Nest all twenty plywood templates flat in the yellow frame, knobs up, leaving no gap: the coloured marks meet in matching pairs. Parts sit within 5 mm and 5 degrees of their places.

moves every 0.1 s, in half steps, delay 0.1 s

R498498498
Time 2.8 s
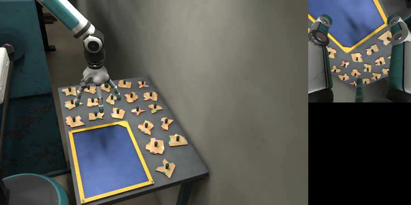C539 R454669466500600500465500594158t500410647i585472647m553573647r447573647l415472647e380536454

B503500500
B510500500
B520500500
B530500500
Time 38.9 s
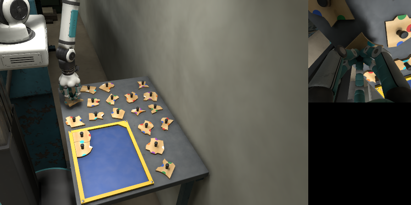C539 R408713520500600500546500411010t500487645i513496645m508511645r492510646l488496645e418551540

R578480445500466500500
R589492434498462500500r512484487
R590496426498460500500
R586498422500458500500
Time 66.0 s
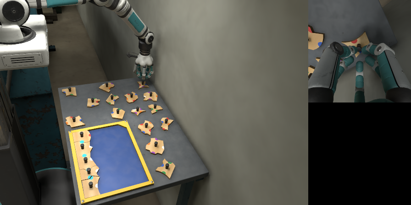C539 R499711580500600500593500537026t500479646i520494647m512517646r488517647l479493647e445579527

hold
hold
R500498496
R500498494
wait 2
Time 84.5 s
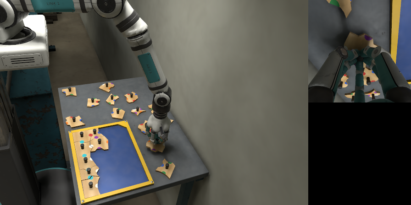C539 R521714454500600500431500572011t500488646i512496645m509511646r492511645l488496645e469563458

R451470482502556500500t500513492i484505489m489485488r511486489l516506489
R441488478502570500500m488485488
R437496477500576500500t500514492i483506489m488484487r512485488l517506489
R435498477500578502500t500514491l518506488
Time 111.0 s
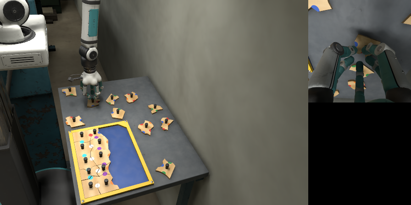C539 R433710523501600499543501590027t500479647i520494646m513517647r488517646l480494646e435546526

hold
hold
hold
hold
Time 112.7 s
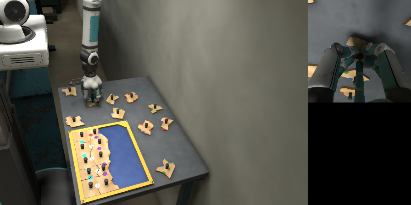C539 R433719526500600500540500591023t500481647i519494646m512516647r488516647l481494646e436555530

Rt500505500i496501500m497495500r503496500l504501500
Ri496501501m497496500r503496500l504501501
R498494498t500501500m499499499l504501500
R498478498t500504497i496502497m496495496r503496497l504501497
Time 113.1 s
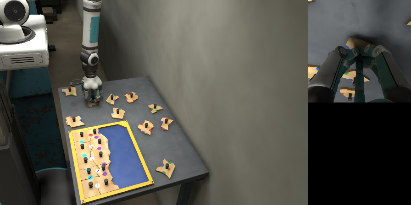C539 R433720527500600500540500592013t500486647i515495647m509512648r492512647l486495647e436556530

R500458496500502500500t500510495i489504493m492488492r507490493l510504493
R507444484500510500500t500509495i491503493m493489493r506492493l508503494
R514444467500522500500i491503494r506492494
R526460444500538500500i491503494
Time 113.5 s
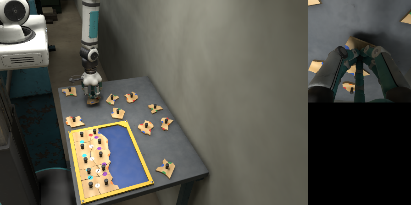C539 R434712525500600500543500590011t500487647i514495646m508511647r492510646l488496645e435548527

R537480427500550500500t500509495i490503494m493489493r507491494l508503495
R544492417500558500500i489504494m492488492r508491493l509503495
R547496411500562500500t500510495r508490493
R545498409500564500500
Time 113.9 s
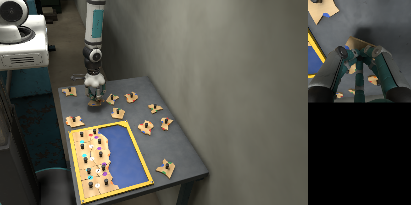C539 R442707511500600500572500570010t500487646i514495646m508511647r492510646l488496645e445542514

R545498409500564500500t500510494i488504492m492487491r508490492l510503494
R545498411500564500500t500511493i486504491m491485490r509488491l511504493
R547500411498562500500t500512492i485505490m490484489r510487490l512504492
R544502415498560500500t500513492i484505490m490483488r511486489l514504492
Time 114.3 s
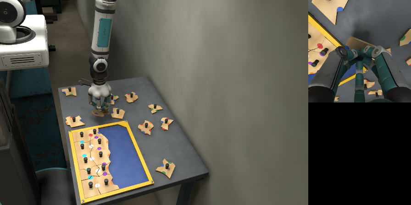C539 R452707492500600501596500528010t500487646i513496645m508511646r492510646l488496645e457542493

R540504421500556498500t500514492i483506489m489482487r512485488l515505491
R530506440500544498500t500515491i481506488m488481486r513484487l516505490
R519508459498528500500t500511494i487504492m491486491r509489492l510503494
R509506481498514500500m492486491
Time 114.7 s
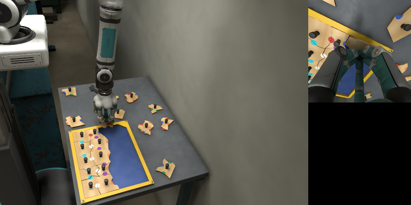C539 R461708475500600501599500488010t500487646i513496645m508511646r492510646l488496645e462543475

Rl509503495
hold
hold
hold
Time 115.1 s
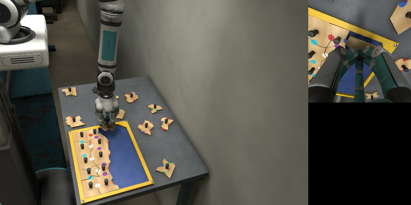C539 R462709473500600500598500481010t500487646i513495645m508511646r492510646l488496645e463544473

hold
R498516498500498500500
R498534498500496500500
R498536498500496500500t500511494i488504492m492487491r509490492l508503495
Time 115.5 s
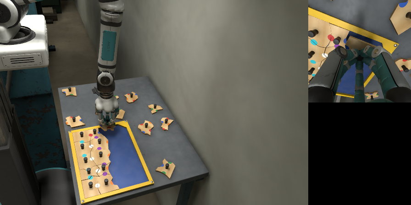C539 R462710473500600500598500482010t500487646i513495645m508511646r492510646l488496645e463546473

R498530498
R496524498
R494518500
R494510500
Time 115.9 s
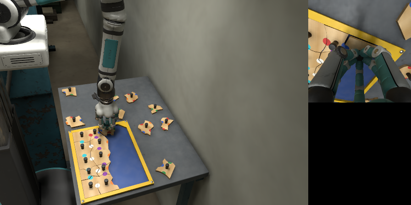C539 R462717473500600500599500484010t500487646i513495645m508511646r492510646l488496645e466553473

R496506498
hold
hold
R498500500
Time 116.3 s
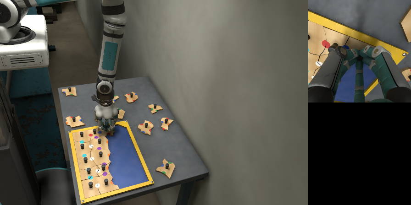C539 R461719473500600500599500484010t500487646i513495645m508511646r492510646l488496645e467555473

hold
Rt500509495i490503494m494490493r507492494l506502496
Rt500503498i497501498m498496498r502497498l502501499
R498502498t500499500i501500500m501500500r500501500l499500500
hold
Rt500499500i501500500m500501500r500501500l499500500
Rt500499500m500501500r499501500
R498496500t500497500i503499500m501502500r498502500l497499500
R498478500t500493500i506498500m504505499r496505500l494498500
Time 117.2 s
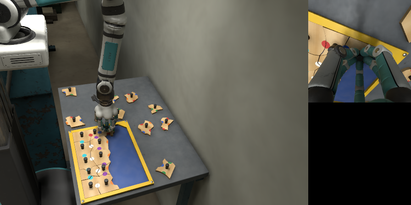C539 R461720473500600500599500484014t500485647i515495646m509513647r491512646l486495646e467555473

R500460498500498500500t500495500l494498501
R510456501500486500500i504499501m503503500l496499501
R524464506500472500500i501500501
R539478513500452500500
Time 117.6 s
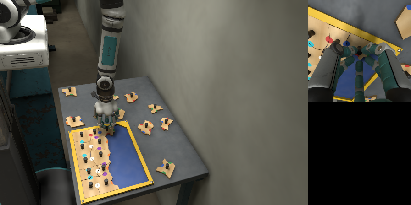C539 R462713473500600500599500488025t500479647i520493646m512517646r488516646l481494646e465549473

R555488518500436500500r500501500
R561492518500430500500
R559496516500430500500
R559498516500428500500
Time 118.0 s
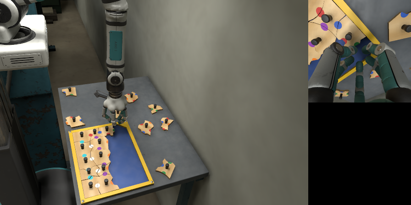C539 R473710476500600500595500531026t500479647i521493646m513517646r487517646l480494646e463546475

R563498519500424500500
R567498521500420500500
R569500521500418500500
R569500521502418500500
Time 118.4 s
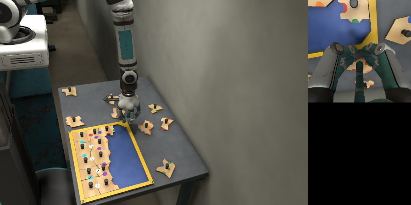C539 R487710481500600499563501578027t500479647i520493646m513517646r487517646l480494646e464548477

R569498521502418500500
R567498521500418498500
R567498521500418498500
R569498519500418500500
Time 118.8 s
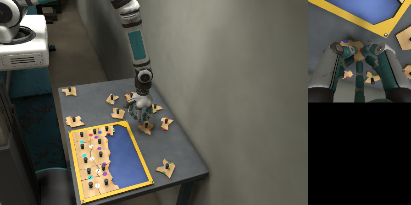C539 R502710486500600500506500600027t500479647i520493646m513517646r487517646l480494646e465552479

R569498519500418500500
R569498521500418498500
R567498521500418498500
R565498521500420500500
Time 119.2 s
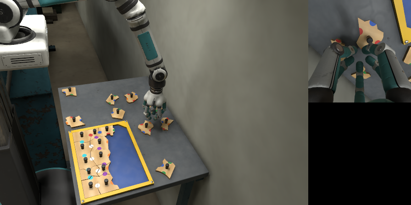C539 R518710490500600500447500585027t500479647i520493646m513517646r488517646l480494646e467559480

R563500519500424500500
R553502514502438498500
R535504509502456498500
R520502505500474498500
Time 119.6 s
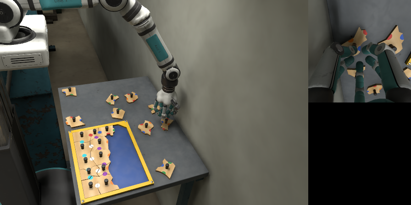C539 R531710495500600500410500544027t500479647i520493646m513517646r488517646l480494646e468568482

hold
hold
hold
hold
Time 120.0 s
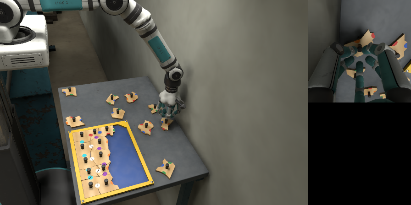C539 R534711496500600500406500533027t500479647i520493646m513517646r488517646l480494646e469571482

R500514498
R500530498
R498538498
R498532500t500502500i499500500m499499500r500499500l501500500
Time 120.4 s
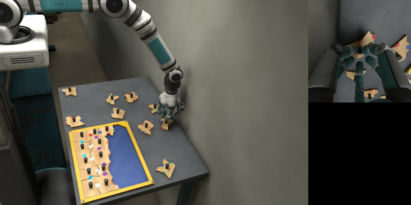C539 R534714496500600500406500533027t500479647i520493646m513517646r488517646l480494646e469574482

R498522500t500505500i496501500m497497500r503496500l504501500
R498512498r505494500
Rt500505500i496502500m497496500r503496500l504501500
Rt500505500i495502500m497496500r503496500l504501500
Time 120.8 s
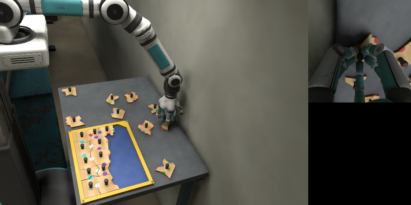C539 R534720496500600500406500533020t500483647i518494647m511515647r490515647l483494646e469579482

Ri495502500m497496500r502497500l504501500
R498494500t500501499i499500499m499499499r501499499l501500499
R498478500t500506496i492502495m495493494r505492494l508503495
R498458498500502500500t500511493i485505490m491487490r510486490l514505491
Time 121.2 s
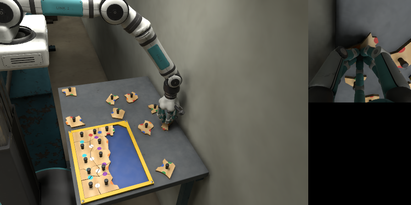C539 R534720496500600500406500533013t500486647i514495647m509512647r491512647l486495647e469579482

R487444491500512500500t500514492i482506488m489484488r512484488l517506489
R471442482500528500500t500514491i482506488m489484488r512484487l517506488
R452458468500548502500t500514491r512484487
R437478459502566502500m489484488
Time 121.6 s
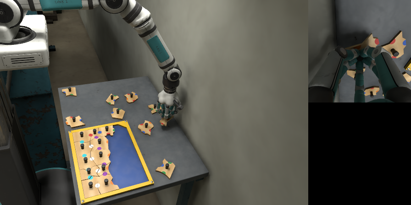C539 R531709494501600500410501543010t500487646i513496645m508511645r492510645l488496645e468567481

R427492453500576500500
R423496450500580500500
R421498450500582500500
R423500450500584502500
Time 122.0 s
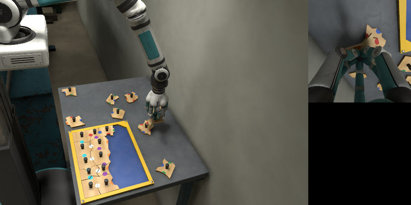C539 R516707484501600500445500584010t500488645i513496645m508511645r492510645l488496645e466555477

R423500450500584502500
R421498450500582500500
R421498450500582500500
R421498450500582500500
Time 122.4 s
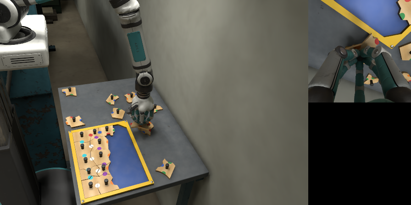C539 R500707474500600500505500600010t500488645i513496645m508511645r492510645l488496645e465548471

R421500450500582502500
R423500450500582502500
R425502452500578500500
R431504457500572500500
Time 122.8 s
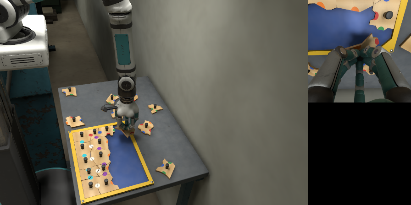C539 R483707463500600500563500578010t500488645i513496645m508511645r492510645l488496645e463544463

R446506466500556500500
R464508477500536502500
R481506489500518502500t500514491r513484486l516505490
R492502497500506500500
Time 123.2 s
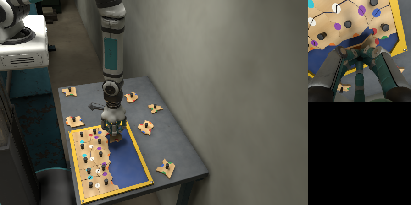C539 R471708455500600500589500545010t500488645i513496645m508511645r492510645l488496645e463544456

hold
hold
hold
hold
hold
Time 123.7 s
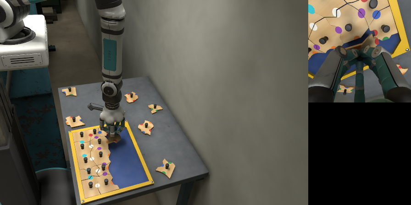C539 R471709455500600500591500542010t500487645i513496645m508511645r493510645l488496645e463545456

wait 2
R496516500500496500500
R496534500500492500500
R496536500500494500500
R498530498
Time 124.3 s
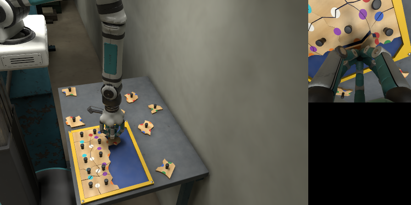C539 R470714455500600500589501545010t500487645i513496645m508511645r493510645l488496645e465548456

R496524500
R498518500
R496510500
R496506500
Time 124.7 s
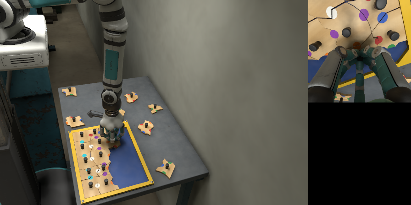C539 R470719455500600500589501546010t500487645i513496645m508511645r493510645l488496645e467554456

hold
R498500500
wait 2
R498500500t500508496i491503495m494492495r507491494l508503496
R498502500t500500501i499500500m500499500r500499500l501500500
Rt500499500i501500500m500501500r500501500l499500500
hold
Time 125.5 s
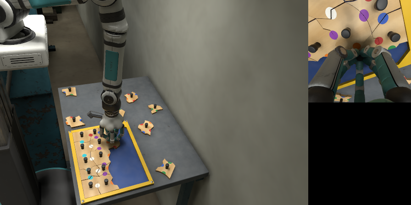C539 R470719455500600500589500546012t500486647i514496646m508512646r492511646l487495645e467555456

Rt500499499i501500499m500500499r500501499l499500499
R498498500m501501499
R498478500t500495500i505498500m503504500r497504500l496498500
R498458502t500494500i506498501m504505501r496505501l494498501
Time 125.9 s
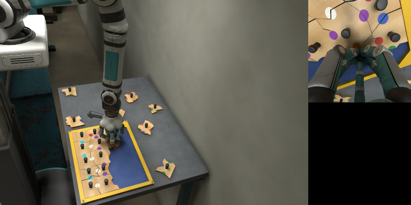C539 R470719455500600500589501546015t500485646i515495645m509513645r491513645l486495645e467555456

R501456518i505498501
R505466542500502498500t500497501i502499501
R513478575500506500500l498500501
R517486601500510500500
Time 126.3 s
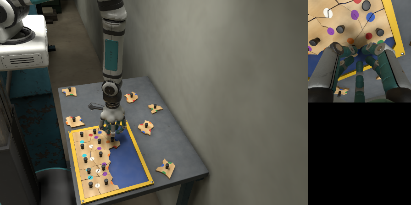C539 R471711462500600500589500545027t500479646i520493646m513517646r488517646l480493646e464547460

R518492616500510500500
R519496622500510500500
R521496624500512500500
R525496624500512500500
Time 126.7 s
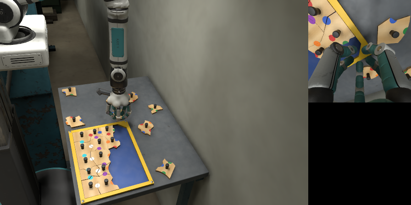C539 R475710487500600500593500538027t500478647i520493646m513518646r487517646l479493646e462546481

R523498624500510500500
R521500624500510500500
R519498624502512500500
R519498622502512500500
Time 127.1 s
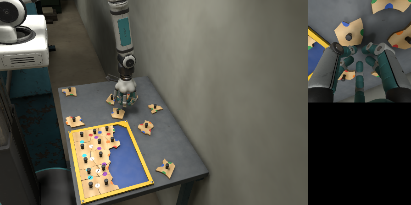C539 R480710515500600499596500530027t500478647i520493646m513518646r487517646l479493646e456549500

R518500618502510500500
R516502607502508500500
R514502581502506498500
R508502553502506498500
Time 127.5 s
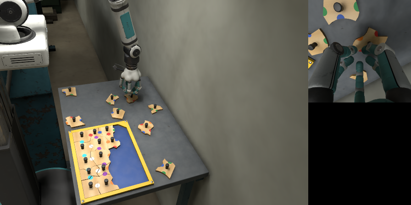C539 R484710540500600499597500522027t500478647i520493646m513518646r487517646l479493646e451554514

R502500524
hold
R500498496
R500498496500500500500
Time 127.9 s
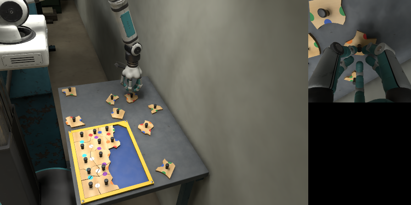C539 R484711545500600500598500520027t500478647i520493646m513518646r487517646l479493646e449556517

hold
hold
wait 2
R500496496
hold
